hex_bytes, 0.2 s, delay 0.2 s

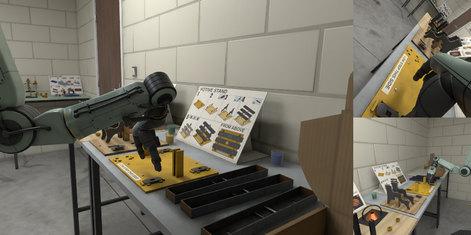R -83 273 767, 17 98 11, -51 -1 86, 65, tips 20 -2 149, 20 113 150, 8 52 89, -14 49 80. Base. Camera 329, 0 18 98, 100 -1 0

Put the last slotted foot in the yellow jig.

7FCA7082E7E58647E8A198008577FF8007A6803800800800800800800800800800
